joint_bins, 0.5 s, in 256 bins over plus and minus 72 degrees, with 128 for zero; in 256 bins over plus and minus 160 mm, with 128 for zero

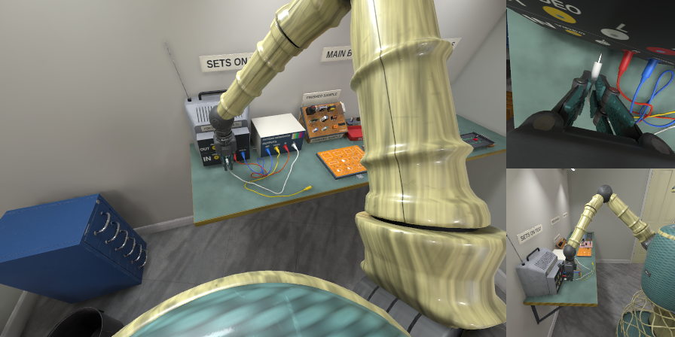R joints 135 14 24 109 -49 -38 55, 716 -121 64, 7 -1 -100, -11 -99 0, 10. Torso joints 543. Camera 127 -28 614, 67 -24 -70, -34 -94 0

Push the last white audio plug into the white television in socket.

127 128 129 125 129 127 127 0 128
